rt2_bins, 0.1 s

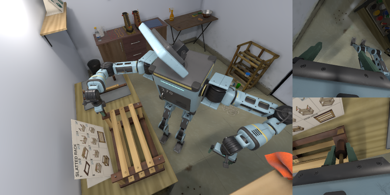R 487 -367 261, 0 0 -100, -60 -80 0, 29. L 261 435 136, 0 0 -100, 0 -100 0, 110. Base. Camera 690 284 1084, -46 -44 -77, -60 80 -9

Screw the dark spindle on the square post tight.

0 128 128 128 128 128 124 202 128 128 128 128 128 128 0 128 128 128
